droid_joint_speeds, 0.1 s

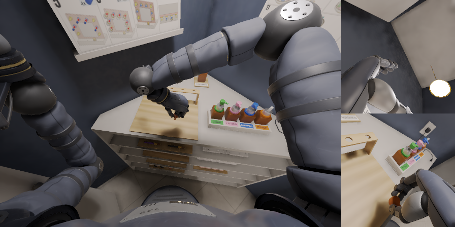R joints 113 4 -111 103 -77 103 -10, 430 -40 1004, 0 0 -100, 19 -98 0, 14, tips 15 30 124, 24 59 125, 6 59 125, -10 41 57, -22 41 52. L joints 30 12 8 141 -29 1 111, 343 220 1435, 32 -63 70, 21 -68 -71, 96, tips 15 12 123, 21 -106 124, 4 -106 125, -13 -107 122, -28 -104 102. Torso joints 688. Camera 125 -2 1393, 62 -3 -78, -4 -100 0

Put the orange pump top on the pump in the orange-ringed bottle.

[0.41, 0.60, -0.14, 0.47, 0.05, -0.04, -0.27, 1.00, 0.000, 0.000, 0.000, 0.000, 0.000, 0.000, 0.003, -0.012, -0.011, -0.005, 0.010, -0.005, 0.000, 0.000, 0.000, 0.04, 0.04, 0.02, 0.00, 0.02, -0.05, 0.02, 0.00, 0.000, 0.000, 0.000, 0.000, 0.000, 0.000, 0.000, 0.000, 0.000, 0.000, 0.000, 0.000, 0.000, 0.000, 0.000, -0.013]
